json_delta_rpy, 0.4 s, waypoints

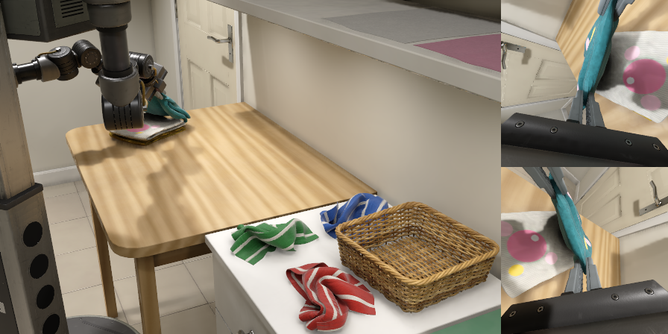R 543 -46 153, 74 18 -65, 67 -22 71, 8. L 563 89 154, 70 -20 -69, -69 7 -72, 7. Camera -967 -1104 691, 82 40 -40, 43 -90 -2

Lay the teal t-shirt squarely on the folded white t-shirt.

{"right": {"position": {"x": -49.6, "y": 6.2, "z": -43.6}, "rotation": {"roll": -2.2, "pitch": -6.8, "yaw": -1.5}, "grip": 0.06}, "left": {"position": {"x": -48.9, "y": 5.4, "z": -43.7}, "rotation": {"roll": -1.1, "pitch": -7.0, "yaw": 0.6}, "grip": 0.04}}
